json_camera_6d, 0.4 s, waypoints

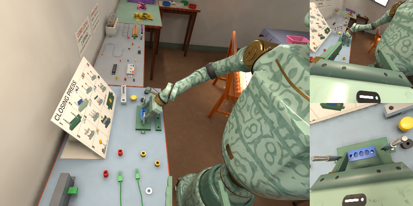R -60 58 936, -67 54 51, -3 -71 71, 78. L 97 200 418, 9 -55 83, 100 6 -6, 110. Base. Camera 738, 10 -71 -70
{"right": {"position": [-0.060, 0.058, 0.936], "rotation": [-0.741, -0.462, -0.487, -0.026, -0.705, 0.708], "gripper": 0.078}, "left": {"position": [0.097, 0.200, 0.418], "rotation": [0.018, -0.833, -0.552, 0.996, 0.062, -0.061], "gripper": 0.110}, "base": [0.000, 0.000, 0.000]}

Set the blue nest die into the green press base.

{"right": {"position": [-0.061, 0.061, 0.939], "rotation": [-0.742, -0.462, -0.486, -0.024, -0.706, 0.708], "gripper": 0.073}, "left": {"position": [0.097, 0.199, 0.418], "rotation": [0.017, -0.832, -0.554, 0.996, 0.062, -0.062], "gripper": 0.110}, "base": [0.000, 0.000, 0.000]}
